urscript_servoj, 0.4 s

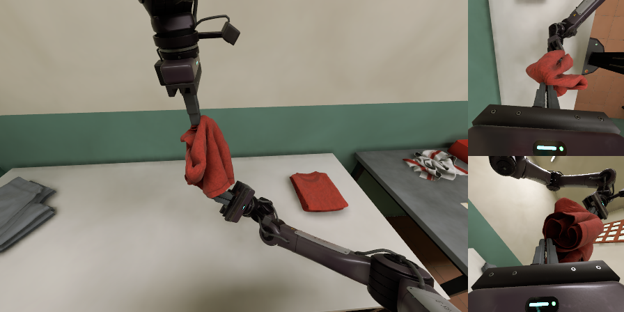R joints 43 22 -81 76 43 71 25, 443 80 282, -22 72 66, 54 -47 70, 3. L joints 154 14 -127 82 -84 60 59, 484 105 482, 7 -5 -100, -99 -11 -7, 3. Torso joints 738. Base. Head 3 39. Camera 141 4 660, 77 4 -63, 5 -100 0
servoj([0.7580, 0.3906, -1.4213, 1.3294, 0.7471, 1.2374, 0.4276]) # right
rq_move(249) # right
servoj([2.6911, 0.2450, -2.2090, 1.4298, -1.4639, 1.0474, 1.0302]) # left
rq_move(248) # left
set_torso([0.738])
set_base([0.000, 0.000, 0.0000])
set_head([0.0516, 0.6821])

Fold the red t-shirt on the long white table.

servoj([0.7900, 0.4546, -1.4523, 1.3913, 0.7279, 1.1860, 0.4381]) # right
rq_move(254) # right
servoj([2.7014, 0.2489, -2.2195, 1.4399, -1.4403, 1.0592, 1.0459]) # left
rq_move(255) # left
set_base([0.000, 0.000, 0.0003])
set_head([0.0497, 0.6842])
